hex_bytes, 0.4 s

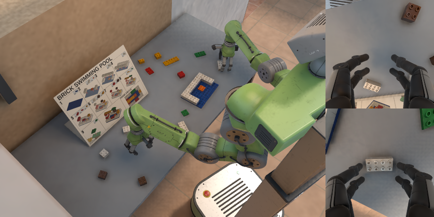R 357 1220 1150, 0 100 0, -1 0 100, 76, tips 19 -46 147, 18 46 146, -18 46 147, -18 -46 146. L -100 1180 602, 0 100 0, -79 0 -61, 50, tips 19 33 146, 18 -33 146, -18 -33 146, -18 33 147. Base. Camera 1249, 0 82 57, 100 0 0

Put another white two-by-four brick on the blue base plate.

7FE7FA85E80080080066280080E8008007EB8008007EB8008008158008007FC7FE8008008009A3800800800800800800800800800800800800800800800
